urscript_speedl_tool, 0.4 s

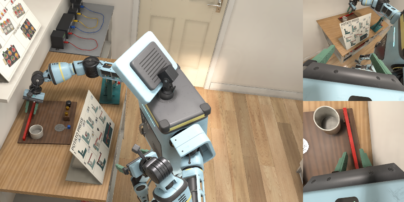R -561 1457 1342, -22 88 -41, -96 -26 -4, 36. L 27 1088 781, -46 62 63, 78 -5 62, 110. Base. Camera 1533, 7 70 72, 100 -10 0

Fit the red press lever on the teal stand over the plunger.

speedl(in_tool([-0.019, -0.011, 0.081, 0.00, 0.00, 0.00]), a=5) # right
rq_move(172) # right
speedl(in_tool([0.000, 0.000, 0.000, 0.00, 0.00, 0.00]), a=5) # left
rq_move(0) # left
set_base([0.000, 0.000, 0.000])
